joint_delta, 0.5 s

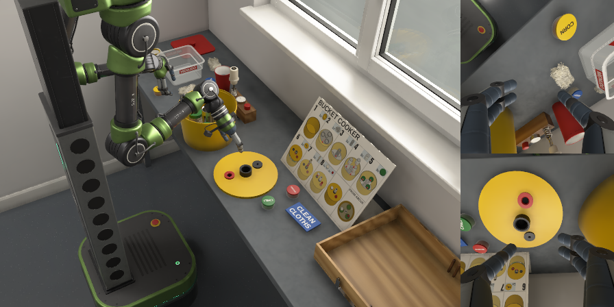R joints -17 -18 119 -43 -94 -75, 405 -211 945, 31 1 -95, -5 100 -1, 66, tips 0 -42 146, 12 40 147, -12 41 147. L joints -3 -35 121 -48 -47 -105, 359 278 918, 34 7 -94, 64 71 29, 65, tips 0 41 145, 12 -40 147, -12 -40 147. Torso joints 754. Base. Camera -252 -1405 2152, 35 65 -68, 88 -48 -1

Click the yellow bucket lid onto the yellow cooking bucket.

R567519378498539632501t500500500m500500500 L499500500499500501501t500500500i500500500m500500500 B500500500
